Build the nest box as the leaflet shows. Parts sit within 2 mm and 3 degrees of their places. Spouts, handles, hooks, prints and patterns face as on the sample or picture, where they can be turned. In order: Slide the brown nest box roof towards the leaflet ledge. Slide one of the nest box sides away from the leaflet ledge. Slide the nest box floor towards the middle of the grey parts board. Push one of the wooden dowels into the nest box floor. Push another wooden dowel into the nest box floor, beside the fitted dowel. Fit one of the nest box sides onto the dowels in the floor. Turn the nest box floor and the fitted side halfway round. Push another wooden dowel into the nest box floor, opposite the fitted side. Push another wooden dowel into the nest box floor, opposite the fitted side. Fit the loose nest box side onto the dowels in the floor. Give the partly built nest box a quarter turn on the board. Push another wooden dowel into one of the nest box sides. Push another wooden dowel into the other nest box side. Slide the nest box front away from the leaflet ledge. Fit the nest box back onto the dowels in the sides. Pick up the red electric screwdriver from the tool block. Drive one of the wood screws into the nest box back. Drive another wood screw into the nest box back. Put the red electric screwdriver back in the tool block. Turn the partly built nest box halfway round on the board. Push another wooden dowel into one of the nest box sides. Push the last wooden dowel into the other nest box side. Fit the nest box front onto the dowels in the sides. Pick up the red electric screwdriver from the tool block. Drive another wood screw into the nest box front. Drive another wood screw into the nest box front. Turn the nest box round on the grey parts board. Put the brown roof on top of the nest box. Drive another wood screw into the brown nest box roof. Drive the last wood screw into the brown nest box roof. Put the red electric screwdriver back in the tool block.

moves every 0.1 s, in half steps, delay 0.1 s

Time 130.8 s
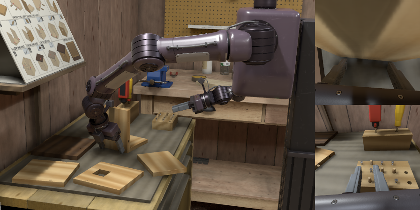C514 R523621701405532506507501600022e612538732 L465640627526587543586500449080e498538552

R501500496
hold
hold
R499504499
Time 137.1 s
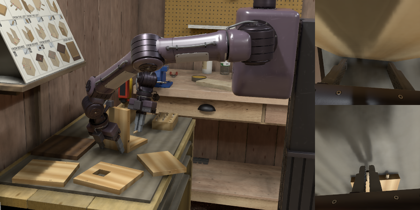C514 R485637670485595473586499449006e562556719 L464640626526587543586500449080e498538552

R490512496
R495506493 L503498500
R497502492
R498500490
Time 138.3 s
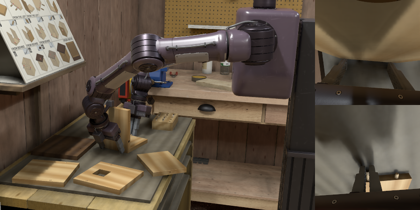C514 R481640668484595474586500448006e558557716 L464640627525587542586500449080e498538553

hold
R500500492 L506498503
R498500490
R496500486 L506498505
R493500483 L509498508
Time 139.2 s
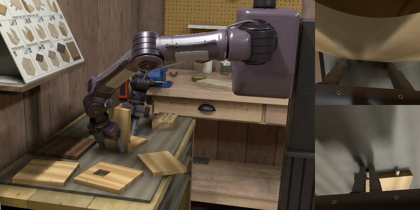C514 R479640666485596475586500448006e556557714 L464640627524588542587500450080e498537553

R490500475 L517498518
hold
R492500479
hold
hold
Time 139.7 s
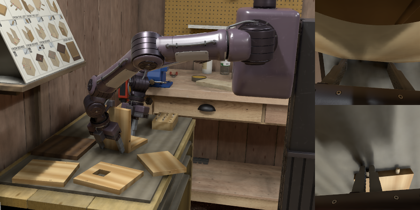C514 R479640665485596476585500448006e555558713 L464640627524588541587500451080e498537554

hold
R492500479 L517498520
R492500476
L518496522
R492500476
L520496523
R492500476
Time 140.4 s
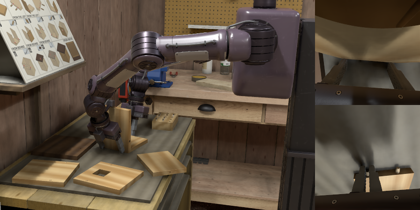C514 R479640665485596476585500448006e554558713 L464640627524588541587499451080e498537554

hold
L518498525
R492500476495500503500
hold
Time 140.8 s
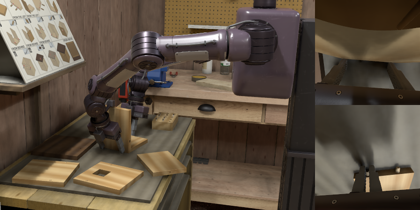C514 R479640665485596476585500448006e554558713 L464640627523588540587499451080e498537554

hold
R492500479 L517496520
R493500481 L515496516
R496500486 L509498508
R498502490 L506498500
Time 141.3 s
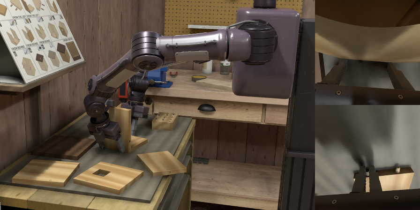C514 R479640665485596476585500448006e554558712 L464640627524588541587499451080e498537554

R501502493 L504498496
R501500496499500501516 L503498494
R503500497
L501500496
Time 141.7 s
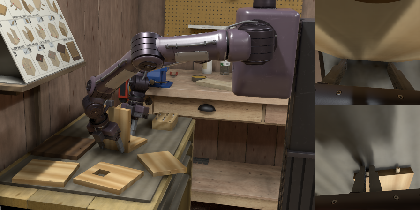C514 R478640664484595474585500448006e555558713 L464640627525587542586500449080e498537553

hold
L503498497
hold
L504496496500500500466
R504494501 L508490485504494498500
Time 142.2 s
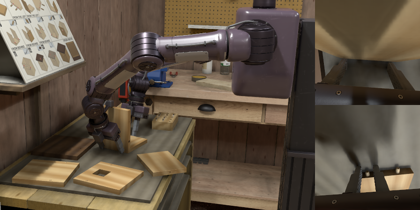C514 R479640664484595474585500448022e555558713 L464640627526587543586500449080e498537553

R507488507 L511480472510486495500
R515480519500498500500 L520464451518478492500
R527472530499494499538 L528450436525470487500
R542466540494492500500 L534444429527464484500
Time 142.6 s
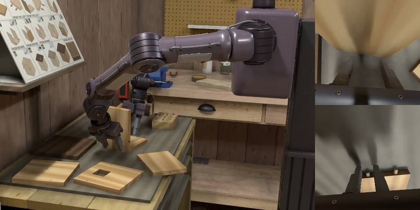C514 R481638668485595474586500449022e557557715 L467634619523581554592500461047e499536539

R551462548489494503500 L537444429527462479500
R559462551484498509500 L539448433527462476500
R559464545479500514500 L541452437526464475500e567506399
R547472534479502514500 L545458441523464472500
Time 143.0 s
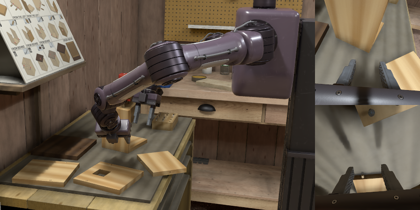C514 R492629678481592464588499452060e571552725 L475623604516565574599490488046e511537507

R529482521485502511500 L545464444520464469500
R515492508 L545472447517464467500
L547478451515464465500
L551484455514464467500
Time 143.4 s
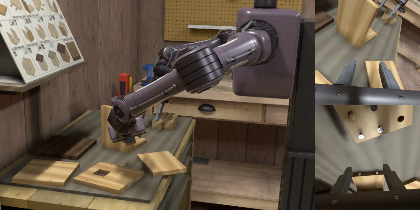C514 R497626682475587457587500451060e585549730 L485615592507551586594467512046e528538489

L553488459512464465500
L555490463512464465500
L558496466511464467500
L556502467509464466500
